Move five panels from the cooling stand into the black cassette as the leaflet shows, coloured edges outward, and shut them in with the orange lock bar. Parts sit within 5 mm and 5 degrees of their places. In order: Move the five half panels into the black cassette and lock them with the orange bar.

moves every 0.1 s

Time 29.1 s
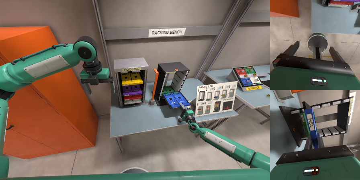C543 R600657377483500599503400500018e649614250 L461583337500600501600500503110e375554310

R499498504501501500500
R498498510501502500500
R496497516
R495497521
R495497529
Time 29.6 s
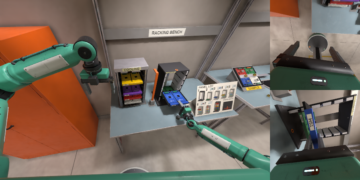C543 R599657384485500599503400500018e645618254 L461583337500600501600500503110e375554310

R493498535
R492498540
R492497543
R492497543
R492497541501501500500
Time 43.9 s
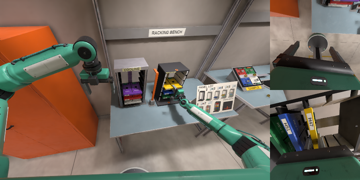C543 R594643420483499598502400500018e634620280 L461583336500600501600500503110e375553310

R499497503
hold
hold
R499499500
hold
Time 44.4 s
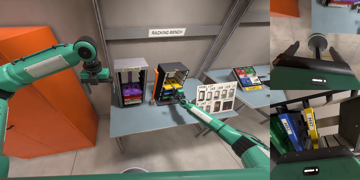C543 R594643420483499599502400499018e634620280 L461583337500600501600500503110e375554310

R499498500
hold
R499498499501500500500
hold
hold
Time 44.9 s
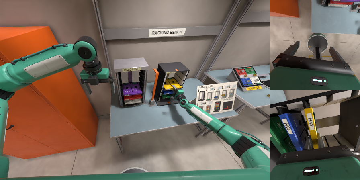C543 R594643419483499599502400499018e634620279 L461583337500600501600500503110e375554309

hold
R499498499501500500500
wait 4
R499498499500500500516
hold
hold
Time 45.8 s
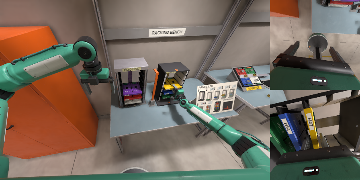C543 R594643419483499599502400500034e634620280 L461583337500600501600500503110e375554309

R499499498
R500499496500500500508
R500497493
R501496485
R504498471
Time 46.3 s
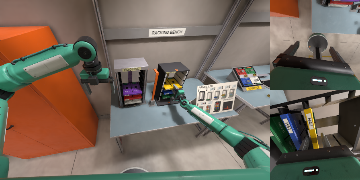C543 R594642416483499599503400500042e636619277 L461583336500600501600500503110e375553309

R504499461
R499500460500500500500
R488503468
R474507479e498505495
R462511487e489512504
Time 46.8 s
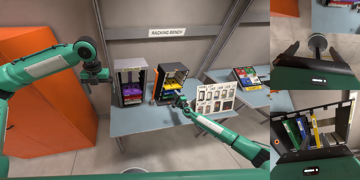C543 R590645399483500599502400500042e642618267 L461583337500600501600500503110e375554310

R454513490
R450514491
R449514491
R449514491e473523510
R450515491e472521510
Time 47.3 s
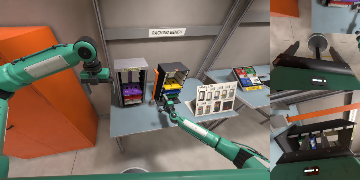C543 R564653395483500599502400500042e630629270 L461583337500600501600500503110e375554310

R451514492e470522509
R450515491e467522508
R450514491e466521508
R450514491e464520507
R450515491e463519507
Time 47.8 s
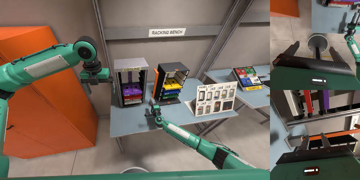C543 R538661391483499599502400500042e613640274 L461583337500600501600500503110e375553310

R450515491
R451514492
R451515491
R452514491
R456513492
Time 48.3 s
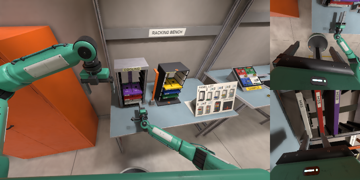C543 R511669387483500599502400500042e592649276 L461583337500600501600500503110e375553310

R464510493
R477507495e480501506
R487503497e489499505
hold
hold
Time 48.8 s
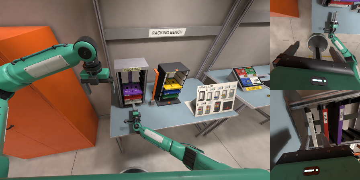C543 R499673385483500599502400500042e582651277 L461583337500600501600500503110e375554309

R501499499
hold
hold
hold
R502500500
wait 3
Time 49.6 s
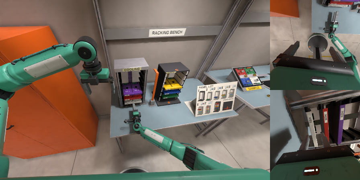C543 R500673385483500599502400500042e582650277 L461583337500600501600500503110e375554309

R501500504
R501502511
R500504520
R500505526
R499503528
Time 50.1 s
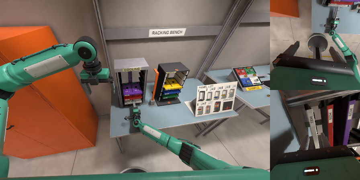C543 R500676394483500599502400500042e579649282 L461583337500600501600500503110e375554309

R497500526
R497498520
R498499513
R500499506
R501499501
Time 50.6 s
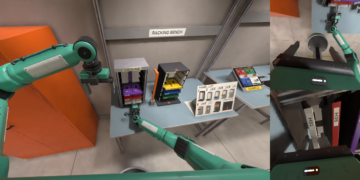C543 R498676403483500599502400500042e573646289 L461583336500600501600500503110e375553309

hold
R501498499500500500460
R501499500501500500460
R501499500501500500460
R500499499500500500500
hold
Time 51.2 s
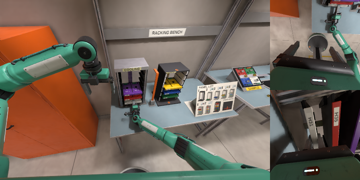C543 R498676403483500599502400500018e573646289 L461583337500600501600500503110e375554309

hold
R501498493
R503497485
R506497471501500500500
R508496459
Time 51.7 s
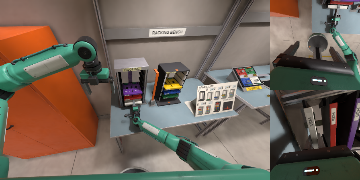C543 R499675396483500599502400500018e577648284 L461583336500600501600500503110e375553309

R508497451
R509497449e524508472
R509498447
R509497447
R510497448
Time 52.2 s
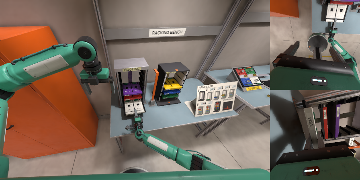C543 R504675370483500599502400501018e590653267 L461583337500600501600500503110e375554309

R513495451
R521490463
R530485477
R539480492e538486494
R545476502e542481499
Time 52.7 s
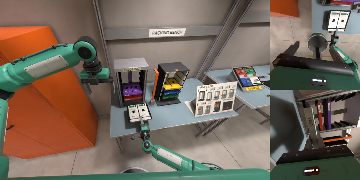C543 R515671353483500599502400501018e606650255 L461583337500600501600500503110e375554310

R548474507e541478500
R548474508e540476499
R548474507e539474498
R548474507e537473498
R548474507e537470498
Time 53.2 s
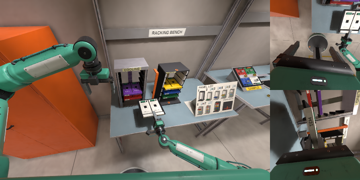C543 R542657357483500599502400500018e629636254 L461583337500600501600500503110e375554310

R548474508e535468498
R547474508e533466497
R547474507e531464496
R548474507e529462495
R547475507e526462495
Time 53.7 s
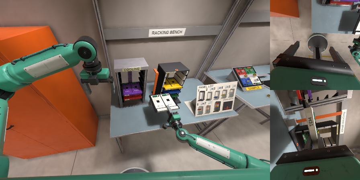C543 R568644361483500598502400500018e647616251 L461583337500600501600500503110e375554310

R547474507501501500500e525460495
R546474507e522460495
R547474508e520458495
R546475509
R537478513
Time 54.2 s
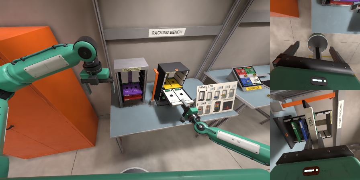C543 R593632366483500599502400500018e659593248 L461583337500600501600500503110e375554310

R527483518
R514489521
R504493521
R498496514
R498497507
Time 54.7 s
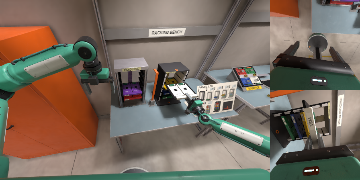C543 R601627376483500599502400500018e659592250 L461583337500600501600500503110e375554309

R498498503
R498498501
R498498500
R499498499502500500500
hold
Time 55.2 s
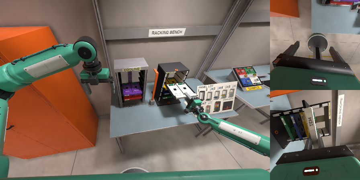C543 R601627378483499599502400499018e658593251 L461583337500600501600500503110e375554310

hold
R499497499
hold
R498496499
R497496499
hold
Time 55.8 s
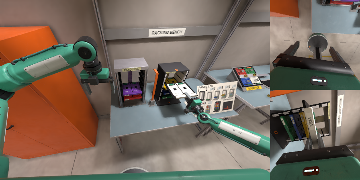C543 R600627378483499599502400499018e658594251 L461583337500600501600500503110e375554310

hold
hold
R498499504501500501500
R497499510
R497499516
R495498520
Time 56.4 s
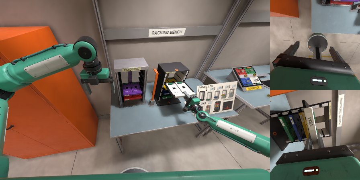C543 R600627381483499599503400499018e657597253 L461583337500600501600500503110e375554310

R494498527
R493497533
R492497539
R492497542e481516534
R492497543e479514536
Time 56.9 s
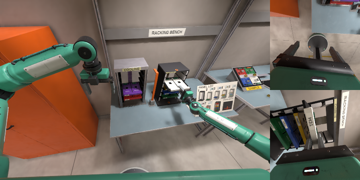C543 R596628401483499599503400499018e649607266 L461583337500600501600500503110e375554309

R492496542e477514535
R493496534e479513528
R494497525e483509522
R496497517e487507515
R497497510e490506510
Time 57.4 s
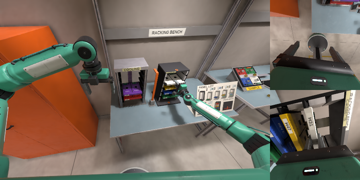C543 R593628418483499599503400499018e640611279 L461583336500600501600500503110e375553309

R499497504e494504505
Re495504503
R499497501e496504502
R499497501501501500500e496504502
Re496503502
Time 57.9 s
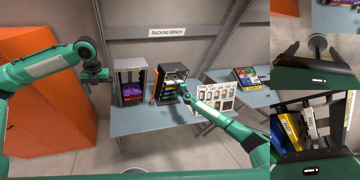C543 R593627420483499599503400499018e639612281 L461583337500600501600500503110e375554310

Re496503503
Re496503503
Re497503503
R499498499501500500500
hold
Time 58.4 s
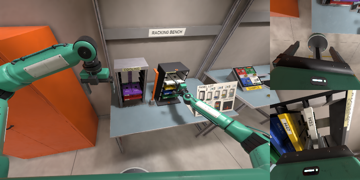C543 R593628419483499599503400499018e639612280 L461583337500600501600500503110e375553309

hold
hold
R499498499
hold
hold
hold
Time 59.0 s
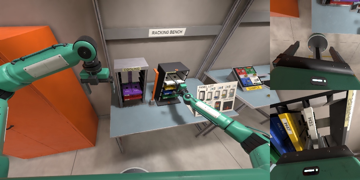C543 R593628419483499599502400499018e639612280 L461582336500600501600500503110e375553309

R499497499501500500516
R499498499500500500500
R499500498499500500510
R500499495
R501497491
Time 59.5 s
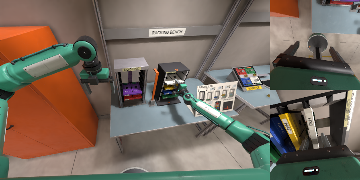C543 R594627418483499599502400500042e640611280 L461583336500600501600500503110e375553309

R502497481
R504498468
R503500461
R498501463
R485505471
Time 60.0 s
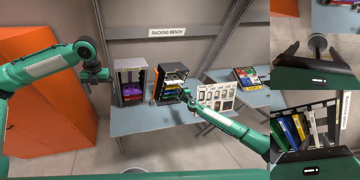C543 R594628402483500599502400500042e647607269 L461582337500600501600500503110e375553310

R471509481e496507501
R460513488e488514509
R454515491e481521513
R450516491e477525513
R450515491e475525514
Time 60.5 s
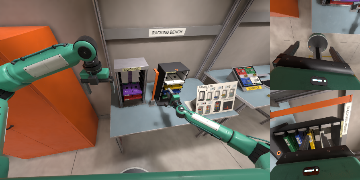C543 R571636396483499599502400500042e642615272 L461583337500600501600500503110e375553309

R451515492e473525513
R451516492e471526513
R451516492e470525512
R451515491e468524511
R451515491e466524510
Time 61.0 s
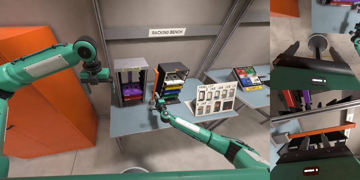C543 R545645392483500599502400500042e627629277 L461583337500600501600500503110e375553309

R451516491e464523509
R451516491e463521509
R451516491e461520508
R452516491e461519507
R452516492e460517506
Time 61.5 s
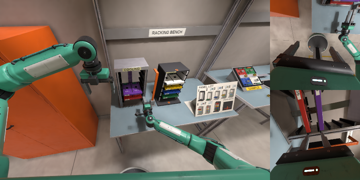C543 R519654388483500599502400500042e607640281 L461583337500600501600500503110e375553310

R454515492e460515506
R458513492e463512505
R468510494
R478506495
R489503497
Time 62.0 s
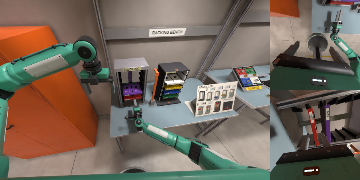C543 R501660385483500599502400500042e590646283 L461583337500600501600500503110e375553309

hold
hold
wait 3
R502500499
R503500500
hold
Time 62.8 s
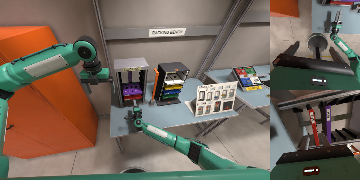C543 R501660385483500599502400500042e590646283 L461583337500600501600500503110e375553310

R501499499
hold
R500499499
R499498504
R498498510500500501500
R497498518
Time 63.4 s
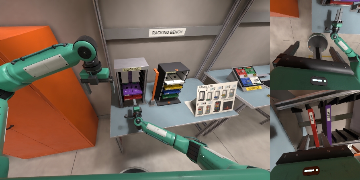C543 R501660389483500599503400500042e588646284 L461582337500600501600500503110e375553310

R495498524
R494498526
R496498525
R497498519
R499499513e492494512
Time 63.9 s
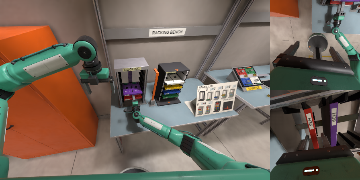C543 R498660401483500599503400500042e582643291 L461583336500600501600500503110e375553309

R500499507
hold
hold
R500499498500500500460
R500499499500500500460
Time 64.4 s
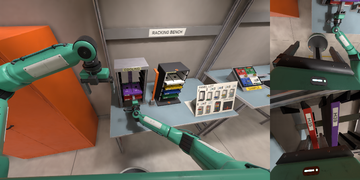C543 R498660403483500599503400500032e581642293 L461582336500600501600500503110e375553309

R500499499500500500468
hold
R501498499
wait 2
R502497493
R503496485
